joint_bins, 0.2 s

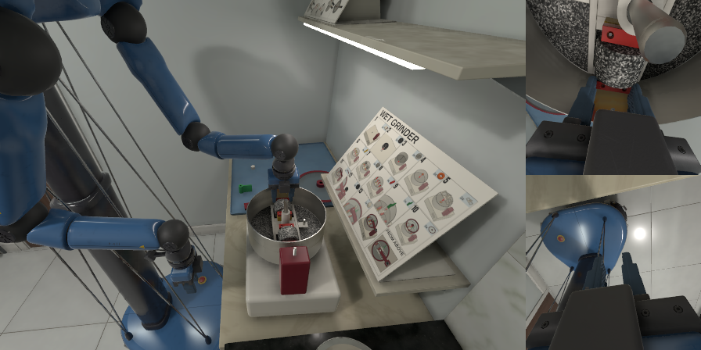R joints 0 -36 116 0 -80 0, 204 -216 75, -1 0 -100, 0 -100 0, 26. L joints -32 24 79 -10 -108 -63, 506 -7 203, 1 18 -98, -100 4 0, 45. Torso joints 822. Base. Camera 409 -620 758, 4 80 -59, 100 -8 -4

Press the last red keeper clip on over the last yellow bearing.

128 128 128 128 128 128 69 128 129 126 128 129 128 164 128 128 128 128
